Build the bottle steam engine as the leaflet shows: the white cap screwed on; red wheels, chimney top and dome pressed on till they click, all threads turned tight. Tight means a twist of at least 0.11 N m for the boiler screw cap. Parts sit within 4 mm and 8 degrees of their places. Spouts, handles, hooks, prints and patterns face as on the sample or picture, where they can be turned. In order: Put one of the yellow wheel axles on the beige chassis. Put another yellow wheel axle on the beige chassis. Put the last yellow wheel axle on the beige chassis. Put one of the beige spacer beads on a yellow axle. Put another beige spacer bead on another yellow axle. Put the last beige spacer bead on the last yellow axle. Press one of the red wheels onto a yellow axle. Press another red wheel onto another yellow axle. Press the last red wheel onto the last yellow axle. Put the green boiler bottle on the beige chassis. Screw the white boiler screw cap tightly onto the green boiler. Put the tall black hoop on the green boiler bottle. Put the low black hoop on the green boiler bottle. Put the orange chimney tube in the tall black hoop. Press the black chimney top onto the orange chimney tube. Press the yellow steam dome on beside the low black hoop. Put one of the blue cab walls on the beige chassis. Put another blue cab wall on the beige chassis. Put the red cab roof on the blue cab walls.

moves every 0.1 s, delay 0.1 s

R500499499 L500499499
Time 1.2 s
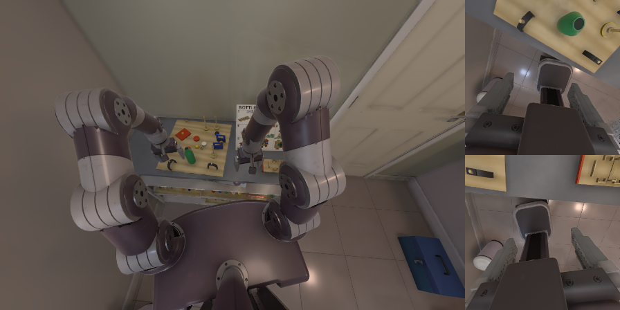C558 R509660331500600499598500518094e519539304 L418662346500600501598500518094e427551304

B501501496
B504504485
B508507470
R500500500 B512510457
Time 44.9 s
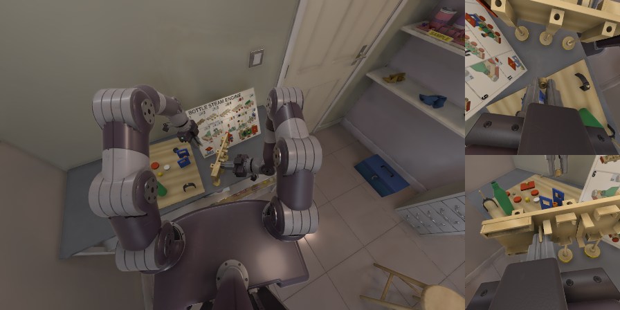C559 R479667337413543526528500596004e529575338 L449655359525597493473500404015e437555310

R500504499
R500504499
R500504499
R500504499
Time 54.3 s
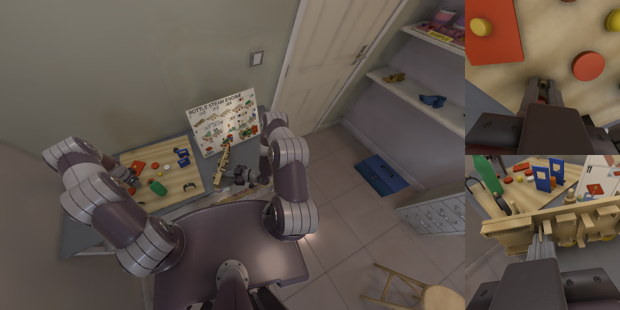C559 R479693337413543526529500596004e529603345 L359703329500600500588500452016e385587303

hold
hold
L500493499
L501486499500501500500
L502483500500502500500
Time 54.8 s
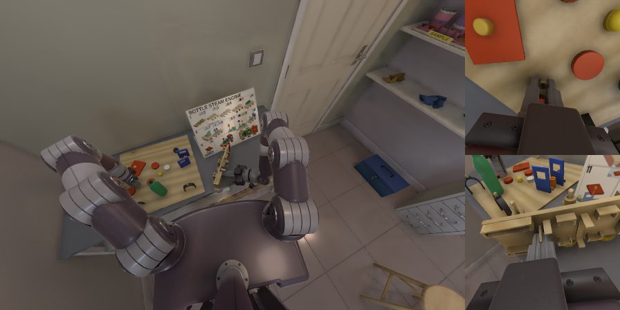C559 R479693337413543526529500596004e529603344 L359701328500600500588500452016e386587303

L504480501500503500500
L513471505500507500500
L526464508500511500500
L538468513500513500500
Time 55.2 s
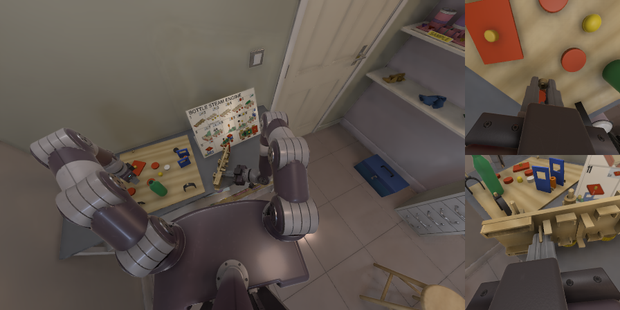C559 R479693337414543526529500596004e529603345 L363691330500600500583500445016e389578302

L546478516500513499500
L550486517500514499500
L551490518500515499500
L552491518500516499500
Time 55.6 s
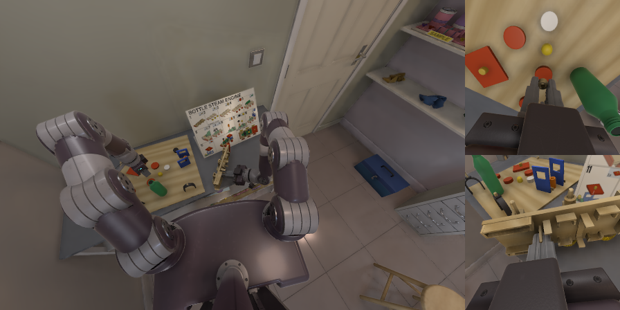C559 R479693337413543526529500596004e529603344 L385682338500600500568500427016e405566307

L552491517500517499500
L551492517500517499500
L551491518500517499500
L551491518500517499500
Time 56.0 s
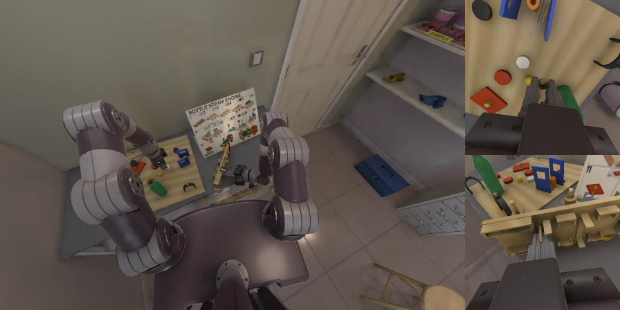C559 R479693337413543526529500596004e529603344 L407678346500600500548500412016e419563311

L551491518501517499500
L551492518501517499500
L551492518500517499500
L551492518500517500500
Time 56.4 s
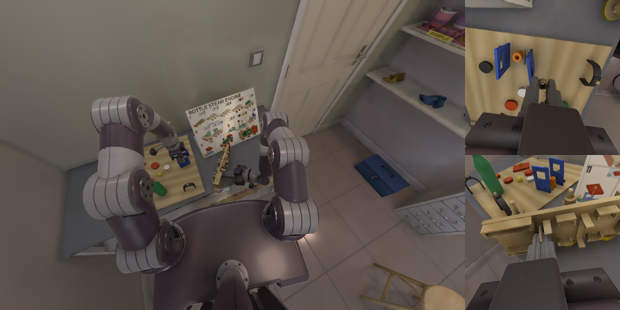C559 R479693337413543526529500596004e529603344 L427675353500600500527500404016e430562312

L551491518500516500500
L551491518500516499500
L551492518501516499500
L551492518501515499500
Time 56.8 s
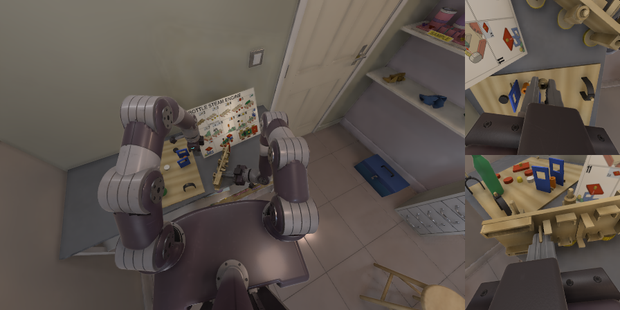C559 R479693337413543526529500596004e529603344 L452671362499600500500500400016e446563315

L550492519500514499500
L550493518500514499500
L548496517501513499500
L537504513501510499500
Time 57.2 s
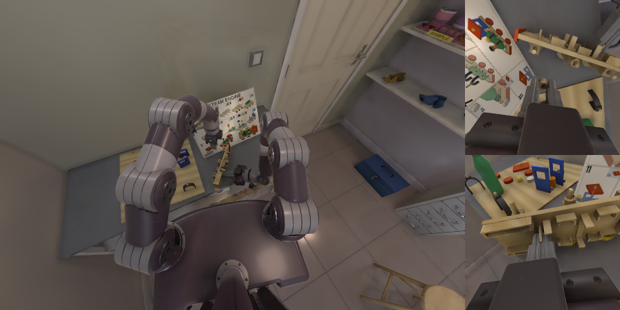C559 R479693337413543526529500596004e528603344 L473668370500600500479500402016e458569317

L523511508500506499500
L510509503500503499500
hold
L500500499
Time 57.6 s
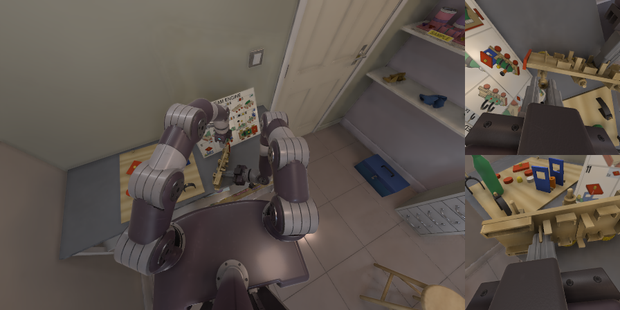C559 R479693337413543526529500596004e528603344 L480672372500600500473500404016e461574319

hold
hold
L499501499
L499503499
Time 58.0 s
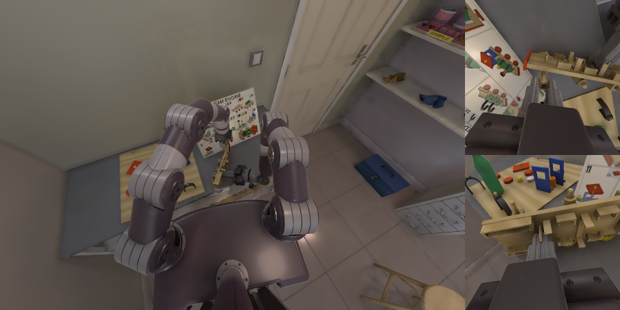C559 R479693337413543526529500596004e528603344 L480672372500600500473500404016e461574319

L499504499
L499504499
L499504498
L499504498
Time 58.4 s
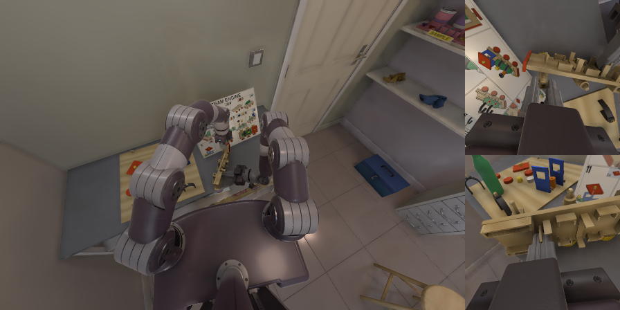C559 R479693337413543526529500596004e528603344 L480674372500600500473500404016e462575320

L500504499
L500504499
L499504499
L499504498
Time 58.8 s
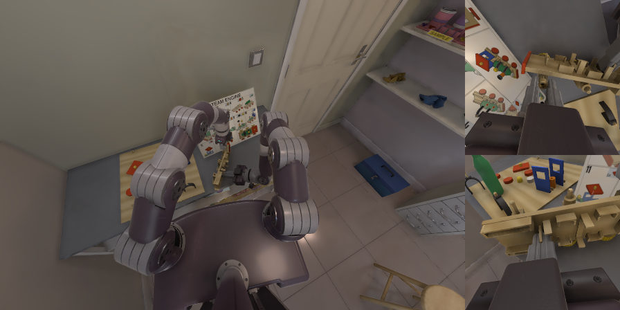C559 R479693337413543526529500596004e528603344 L480676372500600500473500404016e462576320

L499504498
L499504498
L500504499
L500504499
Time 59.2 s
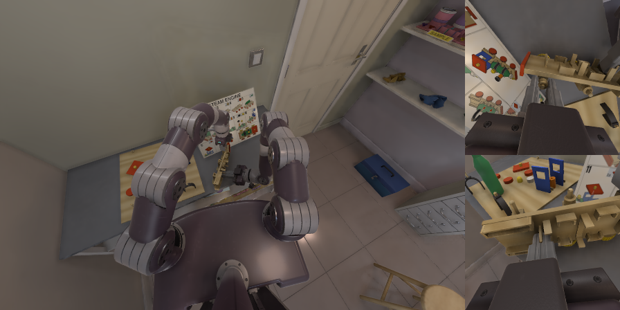C559 R479693337413543526529500596004e528603344 L480679372500600500473500404016e462578321

L499504499
L499505499
L499499499
hold
